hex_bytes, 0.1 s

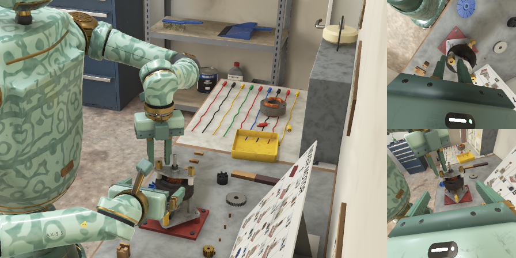R -71 630 931, 26 30 92, 96 0 -28, 110. L -69 650 1083, -1 100 -1, 98 1 22, 28. Base. Camera 823, 1 46 89, 100 -2 0

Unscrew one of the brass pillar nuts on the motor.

80080080080080080000080480180A800800800BFC800800800
